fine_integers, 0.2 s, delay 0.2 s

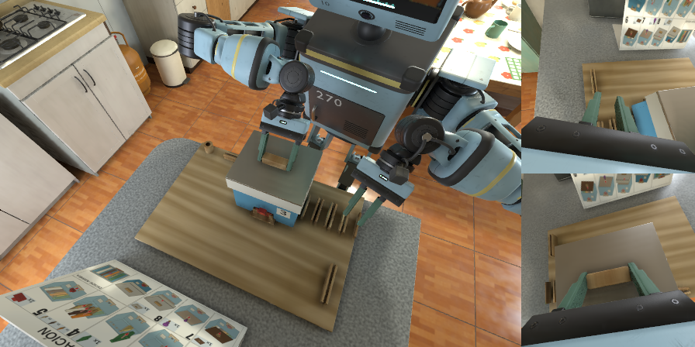R 446 -40 204, 57 12 -81, 20 -98 0, 70. L 473 193 212, 66 -9 -74, -13 -99 0, 26. Base. Camera 780 165 743, -43 -33 -84, -58 81 -2
44616,-3998,20448,-29180,-2922,-9324,6979,47317,19259,21184,28829,-1929,11045,2579,0,0,0

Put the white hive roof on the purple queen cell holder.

44655,-3981,19994,-29190,-2919,-9439,5982,47309,19272,21178,28826,-1927,11043,2579,1,0,0
